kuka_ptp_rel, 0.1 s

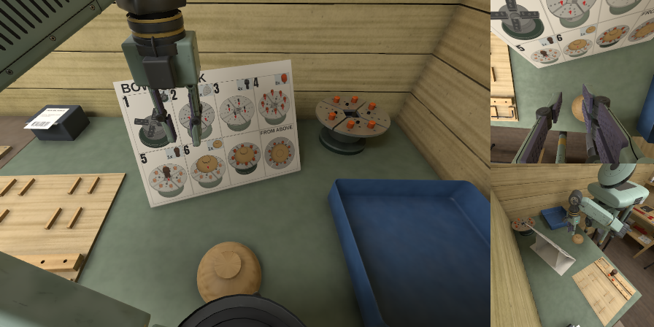R joints -80 114 52 110 51 113 -49, 553 93 1097, 1 0 -100, 3 -100 0, 31. Torso joints 597. Base. Head -2 45. Camera 237 -3 1329, 71 -2 -71, -3 -100 0

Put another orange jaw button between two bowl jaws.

PTP_REL {A1 -4.03, A2 -0.84, A3 -0.04, A4 -0.27, A5 0.71, A6 0.69, A7 0.21}
